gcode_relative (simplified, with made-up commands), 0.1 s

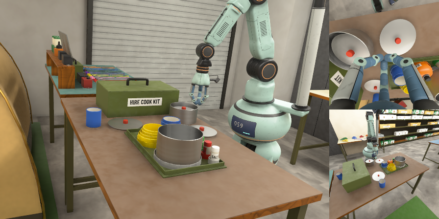R 287 -133 138, 0 0 -100, 81 58 1, 3, tips 0 -10 146, 8 4 146, -8 5 146. Base. Camera 1362 762 490, -66 -70 -28, -74 67 9

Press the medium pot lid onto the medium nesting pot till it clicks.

G91 G1 X0.5 Y1.0 Z-0.9 A0.0 B0.0 C0.0 S15.3
M100 (thumb) 0.0 -6.6 0.1
M100 (index) 6.7 3.4 -0.2
M100 (middle) -5.7 3.1 -0.2
